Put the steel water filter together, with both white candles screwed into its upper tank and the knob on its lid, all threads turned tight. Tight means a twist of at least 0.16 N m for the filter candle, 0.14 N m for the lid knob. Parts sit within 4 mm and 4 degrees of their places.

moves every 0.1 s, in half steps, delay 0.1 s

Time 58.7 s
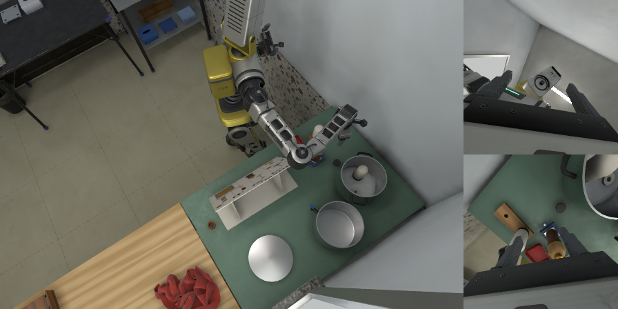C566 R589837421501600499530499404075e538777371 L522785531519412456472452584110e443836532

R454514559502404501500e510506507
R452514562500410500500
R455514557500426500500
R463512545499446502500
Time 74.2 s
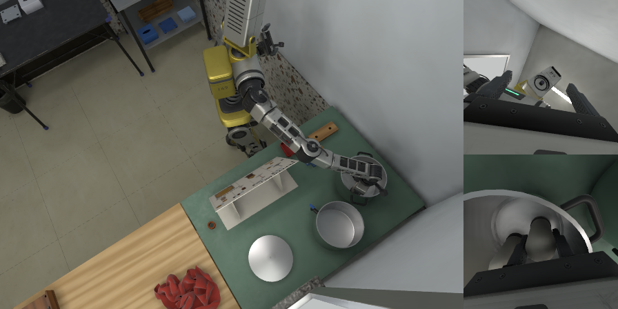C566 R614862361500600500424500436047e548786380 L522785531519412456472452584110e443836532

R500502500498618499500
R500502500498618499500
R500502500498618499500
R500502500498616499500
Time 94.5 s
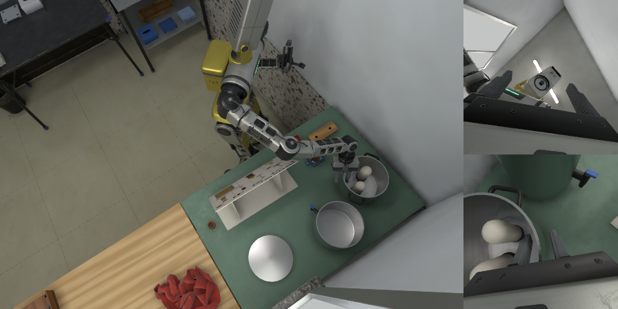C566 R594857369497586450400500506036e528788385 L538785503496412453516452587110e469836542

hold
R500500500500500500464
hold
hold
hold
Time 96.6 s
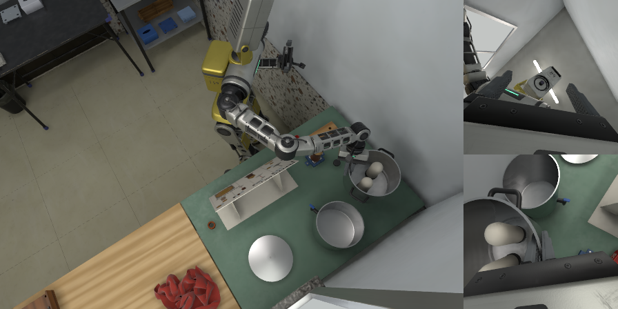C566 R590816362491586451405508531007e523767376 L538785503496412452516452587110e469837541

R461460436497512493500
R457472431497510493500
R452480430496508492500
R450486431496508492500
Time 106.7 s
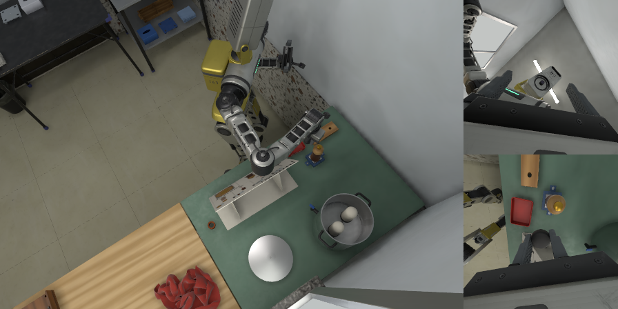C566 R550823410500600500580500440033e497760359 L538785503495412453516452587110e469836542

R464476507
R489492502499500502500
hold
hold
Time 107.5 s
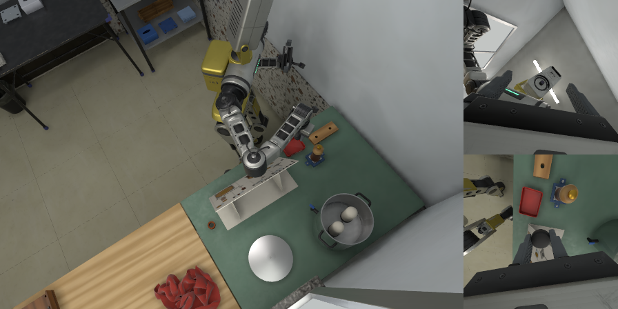C566 R544819412500600500582500443033e497759359 L538785503496412452515452587110e468836541

B500500536
R502500501 B500500546
L499500502 B500500555
B500500562
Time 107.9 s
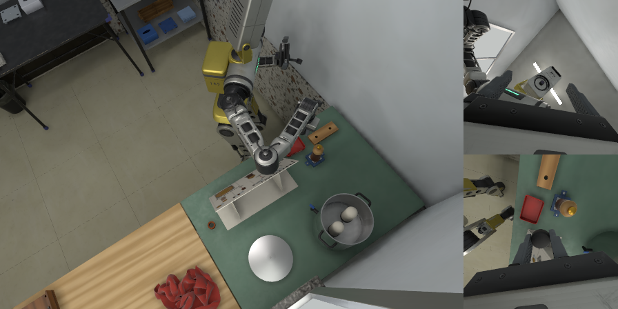C566 R552819421500600500588500453033e513759363 L535785511502412452505452588110e461836540

R499500502500498500500 B500500569
B500500574
B500500578
R502500501 B500500580
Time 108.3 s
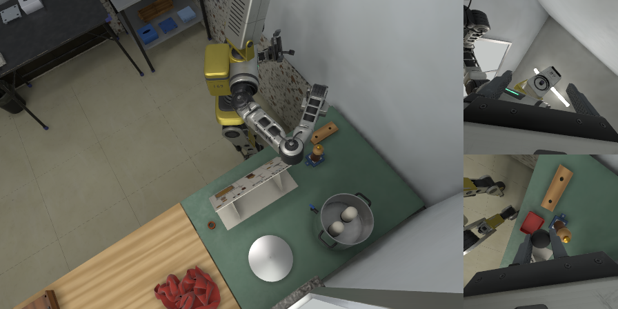C566 R564819439500600500596500473033e539759374 L528785523512412454486452587110e449836536

B500500580
B500500579
B500500578
B500500574
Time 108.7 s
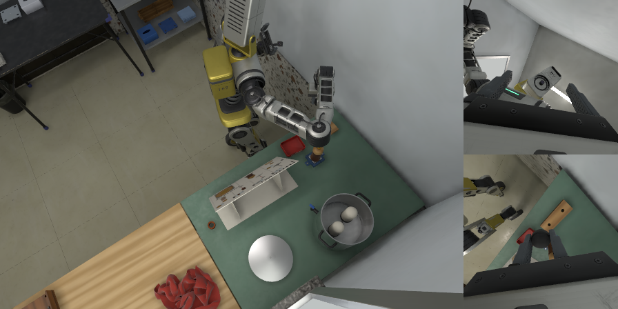C566 R572819461500600500600500496033e563759393 L518785534522412458466452581110e438836528

B500500569
B500500562
B500500555
B500500546
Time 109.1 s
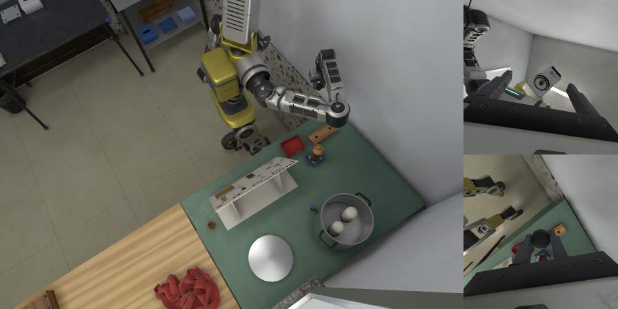C566 R575819481500600500599500516033e579759411 L507785542530412463451452573110e430836521

R499500497 B500500537
B500500527
B500500516
R501500498500502500500 L503500499 B499500505
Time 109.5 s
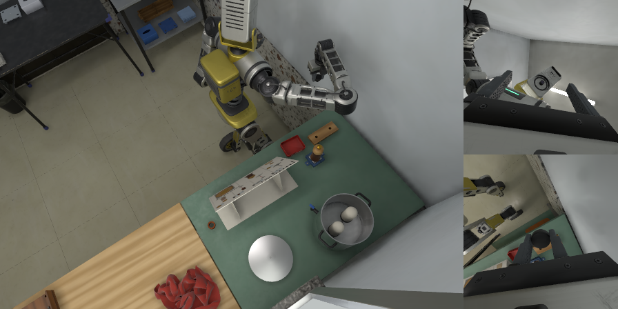C566 R575819491500600500596500526033e585759420 L501785545534412466443452567110e427836517

B493500500
B483500499
R497498498 B472500500
B462500500
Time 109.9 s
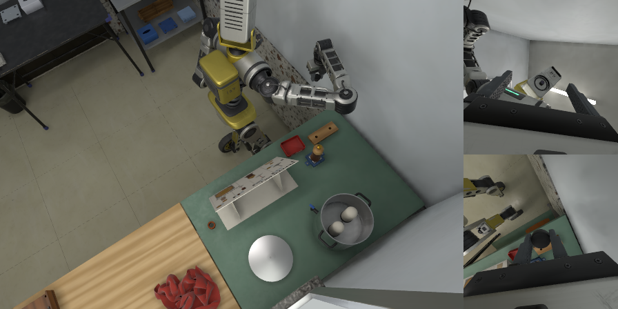C566 R572819489500600500597500526033e579759416 L498785543534412466443452567110e422836513

B453500500
B446500500
B440500499
B436500499
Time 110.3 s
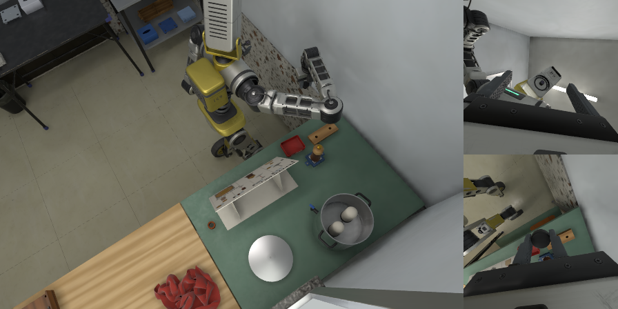C566 R554819477500600500597500526033e560759404 L480785531534412466443452567110e403836501

B433500499
B432500500
B432500500
B434500499
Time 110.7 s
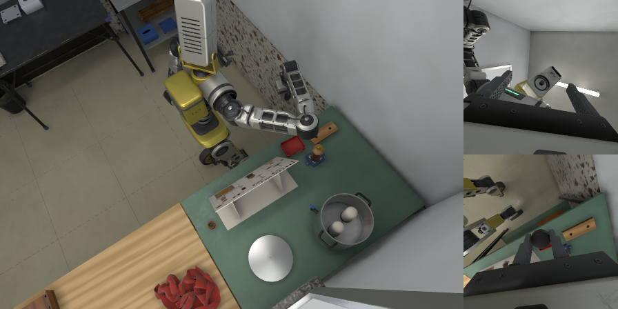C566 R529819461500600500597500525033e536759388 L456785515534412466443452567110e379836485

L500500500 B439500499
B445500499
B452500500
B459500500
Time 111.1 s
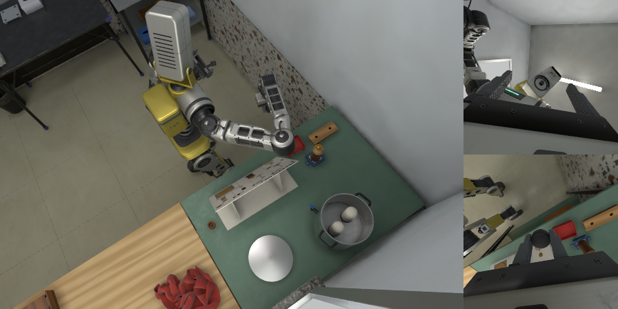C566 R508819447501600500597499525033e515759375 L434785501534412466444452568110e359836472

B469500500
B479500500
B490500500
B498500495
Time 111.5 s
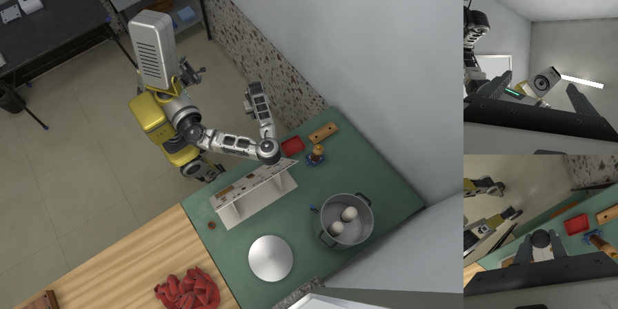C566 R498819441501600500597499525033e507759369 L424785494534412466444452567110e350836467

B501500483
B501500468
B500500454
B499500443
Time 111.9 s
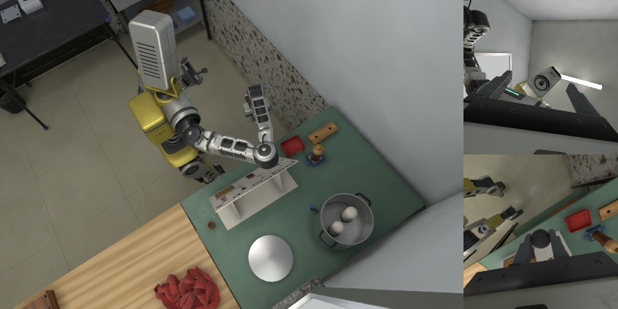C566 R498819434500600500598500519033e501759360 L428785493531412464448452571110e354836471

R501500498 B499500434
L501500498 B499500429
B500500427
B500500429
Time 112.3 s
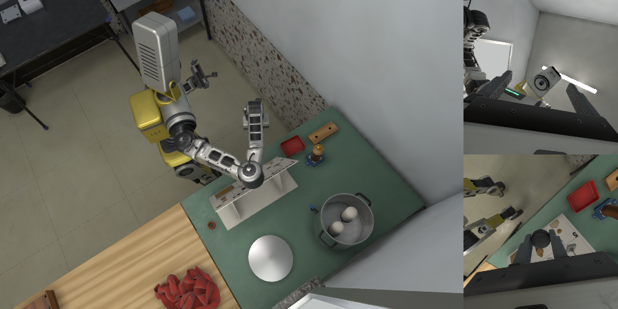C566 R496819414500600500600500499033e484759340 L439785485524412459463453580110e362836479

B500500434
B500500442
B500500452
B500500465
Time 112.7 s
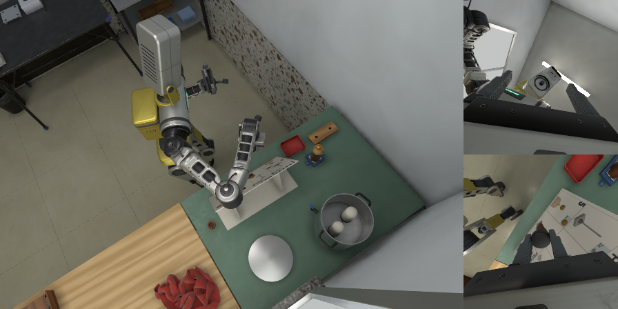C566 R490819396500600500598500480033e466759327 L448785477515412455479453585110e370836485

R499500502 L499500502 B500500481
hold
R501500503
hold
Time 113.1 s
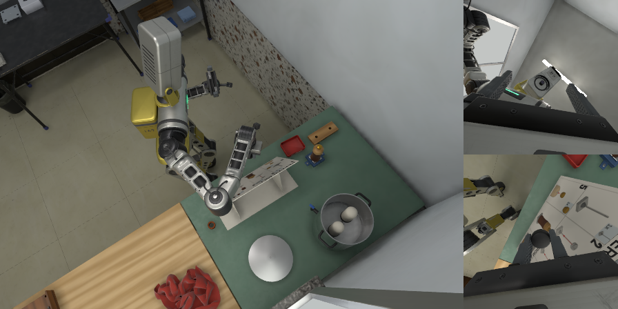C566 R488819391500600500597500476033e462759325 L450785474513412454483453586110e372836485

hold
hold
R503464495500492500500
R510428488500484500500
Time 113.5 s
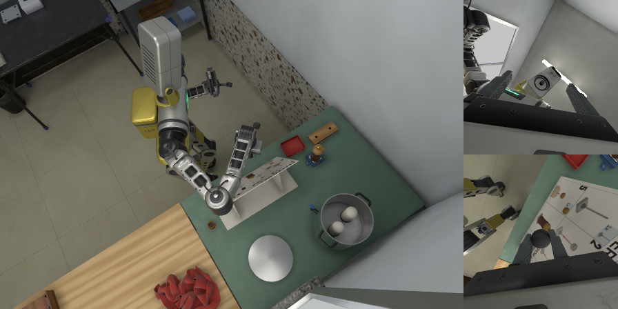C566 R488818392500600500597500476033e462758324 L450785474513412454483452586110e372836485

R525410466501476503500
R540414443502468504500
R557438417504460505500
R565468401504456505500
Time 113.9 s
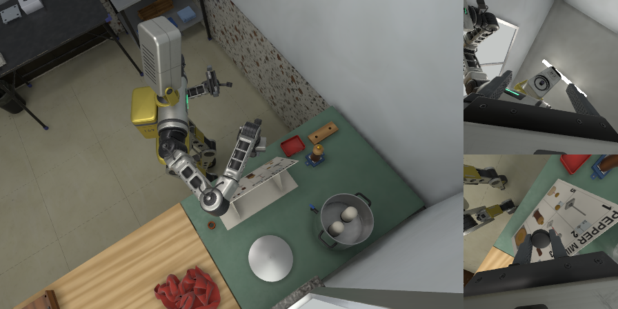C566 R495800383499600501600501496033e457755321 L450785474513412454483452586110e372836485

R566498392504452505500e479510484
R562518390505450503500
R557534391503450502500
R551546390502452501500
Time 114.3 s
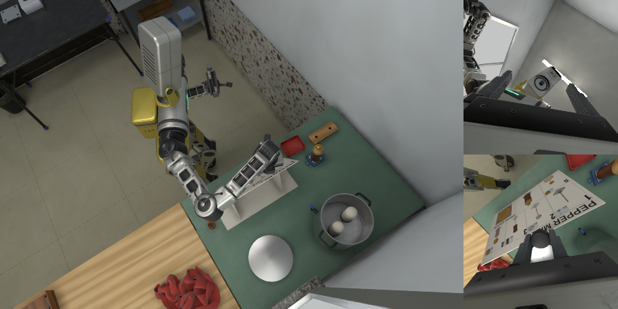C566 R508800360494600505595504531033e453759318 L450785474513412454483452586110e372836485

R545556391503454499500
R541564390503458499500
R534570390503464499500
R527576393501470498500
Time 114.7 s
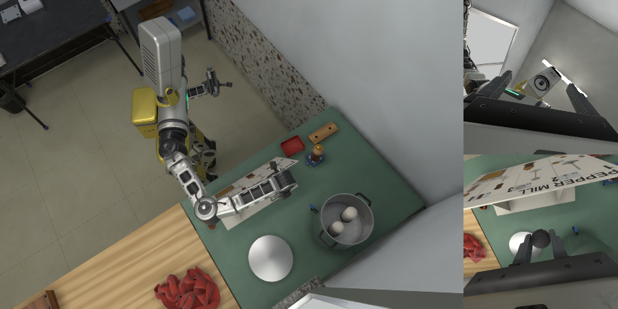C566 R518812337492599506580503560033e453764317 L450785474513412454483452586110e372836485

R520582396499480497500
R512586398
R503588401497498498500
R493592402495500497500e506524502
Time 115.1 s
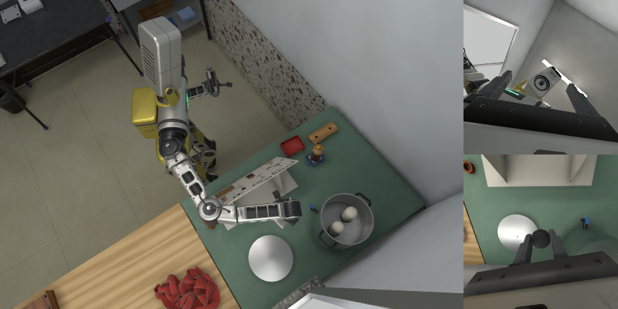C566 R521828315492599506572502569033e454770317 L450785474513412454483452586110e372836485

R482594407496500495500
R472596412494500494500
R458596418493500493500
R450590427494500491500
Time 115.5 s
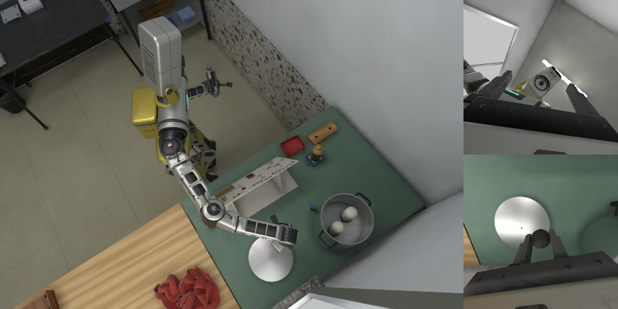C566 R517848296495600503572501569033e453776317 L450785474513412454483452586110e372836485

R448574444496500492500
R455554463496500495500
R473528482497500498500
R492508495498500499500
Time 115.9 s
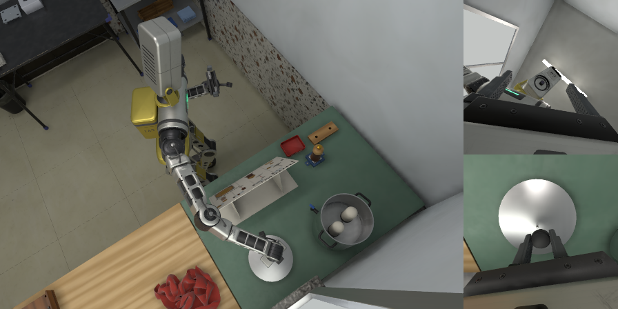C566 R507862285500600500573500569033e447780314 L450785474513412454483452586110e372836485

hold
R500500500
R500502500
R500514500
R501526503
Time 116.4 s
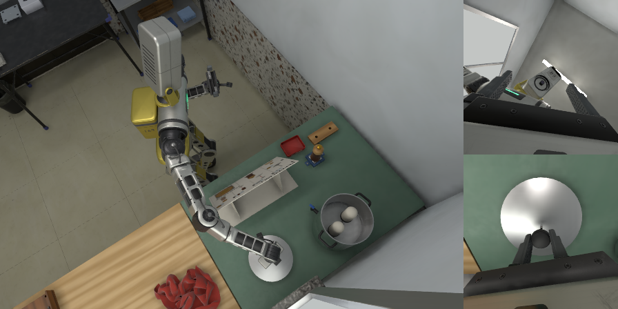C566 R506863285500600500573500569033e447780314 L450785474513412454483452586110e372836485

R501530503
R502524501
R500520500
R502516501
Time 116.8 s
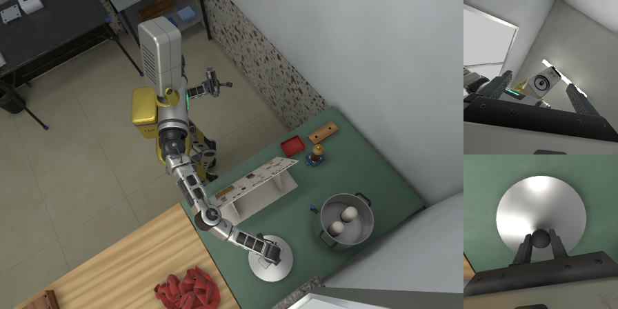C566 R507869285500600500573500569033e449783316 L450785474513412454483452586110e372836485

R500510500
hold
hold
R500504500500546500500
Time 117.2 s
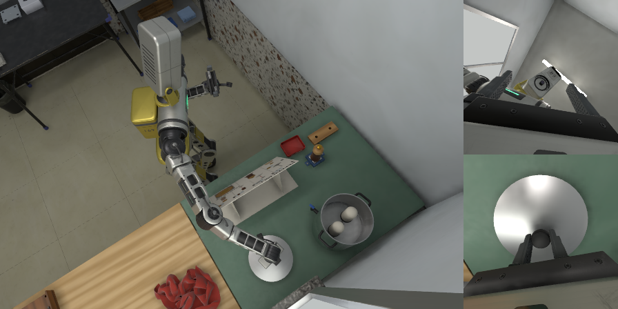C566 R507870286500600500573500569033e449784316 L450785474513412454483453586110e372836485

R500504500500592500500
R500504500500612500500
R500504500500614500500
R500504500500616500500
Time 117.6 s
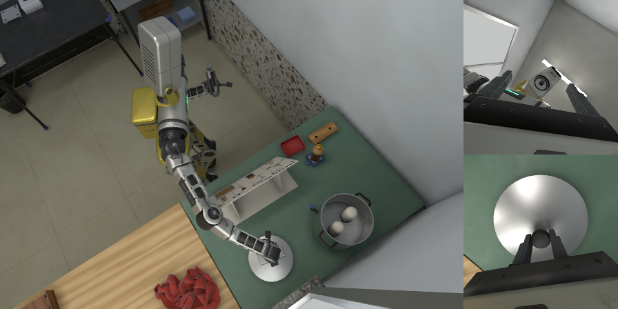C566 R507870286500600500599500513033e450784316 L450785474513412454483453586110e372836485

R500504500500616500500e503494502
R500504500500614500500
R500504500500614500500
R500504500498614499500
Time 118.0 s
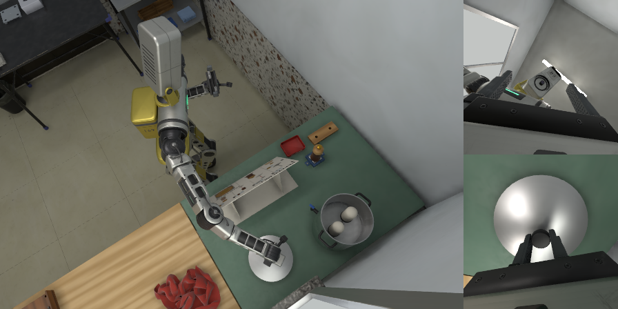C566 R507870286500600500576500435033e450783316 L450785474513412454483453586110e372836485

R500504500498614499500
R500504500500616500500
R500504500500616500500
R500504500498614499500
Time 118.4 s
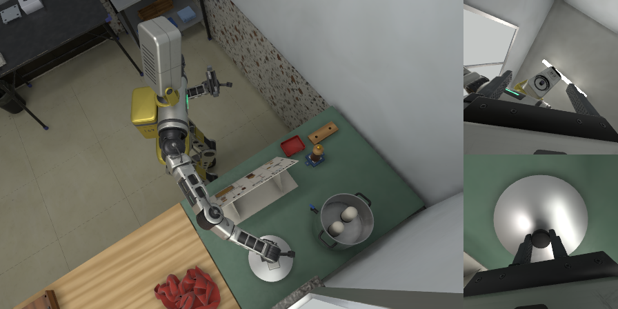C566 R507870286500600500502500400033e450783316 L450785474513412454483453586110e372836485

R500504500498614499500e503492499
R500504500500614500500
R500504500500614500500
R500504500500614500500
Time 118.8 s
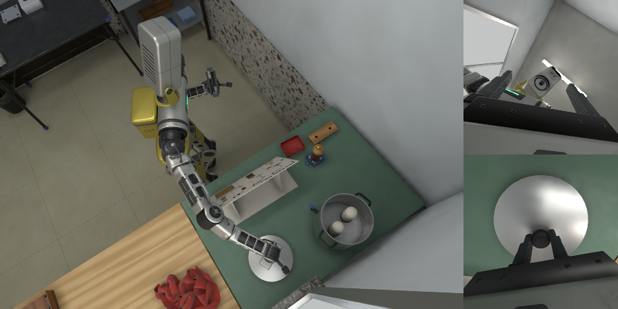C566 R507870286500600500427500431033e451781316 L450785474513412454483453586110e372836485

R500504500500616500500
R500504500500616500500
R500504500500614500500
R500504500500614500500
